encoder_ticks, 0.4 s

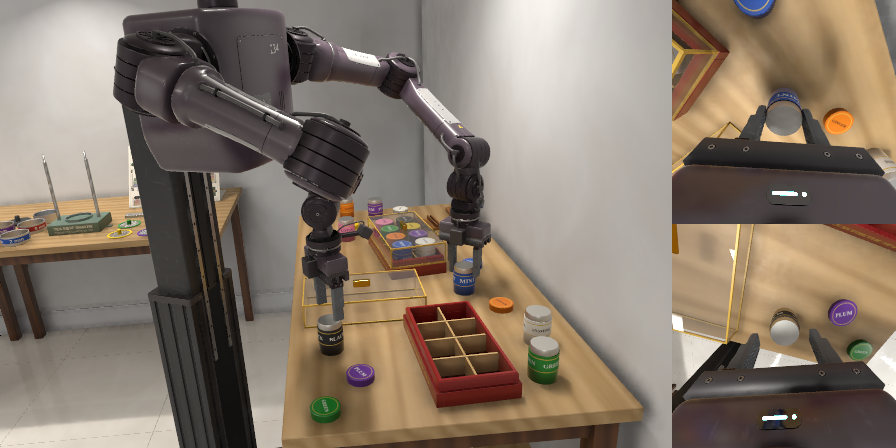R joints 69 7 -115 111 -72 -30 147, 224 3 100, 0 0 -100, 73 -68 0, 72. L joints 70 55 -108 87 -55 -9 13, 440 325 60, 0 0 -100, 95 -31 0, 50. Torso joints 878. Base. Camera 629 -872 613, -37 87 -33, 93 37 -7
2830,2131,740,3316,1231,1707,3721,72,2846,2673,819,3033,1426,1942,2192,50,878,0,0,2048

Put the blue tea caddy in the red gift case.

2830,2134,739,3317,1233,1706,3719,72,2913,2664,835,3120,1339,1933,2286,41,879,0,0,2048
